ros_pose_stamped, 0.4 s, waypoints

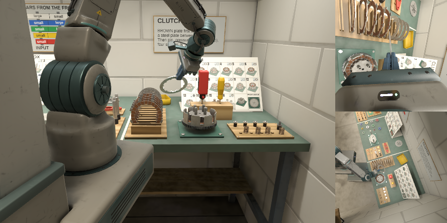R 567 -94 999, 47 49 -74, 64 39 66, 1. Base. Camera -351 -319 1155, 91 27 -31, 29 -96 1
pose: {position: {x: 0.5672, y: -0.0942, z: 0.9987}, orientation: {x: 0.431, y: 0.827, z: 0.346, w: 0.101}}
gripper: {position: 0.0015}
base: {forward: 0.0000, left: 0.0000, turn_left: 0.000}

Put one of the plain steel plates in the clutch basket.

pose: {position: {x: 0.5446, y: -0.1816, z: 0.9469}, orientation: {x: 0.305, y: 0.778, z: 0.527, w: 0.159}}
gripper: {position: 0.0001}
